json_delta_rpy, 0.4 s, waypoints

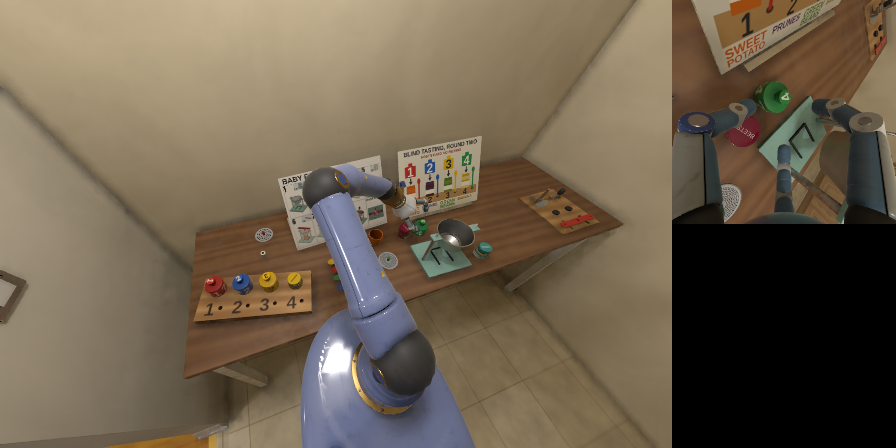R 518 -323 117, 2 -67 -74, -83 -42 37, 72, tips 0 -44 146, 38 22 147, -38 22 147. Base. Head -14 50. Camera 15 133 785, 62 -16 -77, -24 -97 0

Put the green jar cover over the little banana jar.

{"arm": {"position": {"x": 3.5, "y": -24.9, "z": -22.3}, "rotation": {"roll": -2.3, "pitch": -1.8, "yaw": -1.7}, "grip": 0.51, "thumb": {"thumb_x": 0.0, "thumb_y": -0.2, "thumb_z": 0.0}, "index": {"index_x": 0.2, "index_y": 0.2, "index_z": 0.0}, "middle": {"middle_x": -0.6, "middle_y": -0.2, "middle_z": 0.0}}, "base": {"forward": 0.0, "left": -0.1, "turn_left": 0.0}}
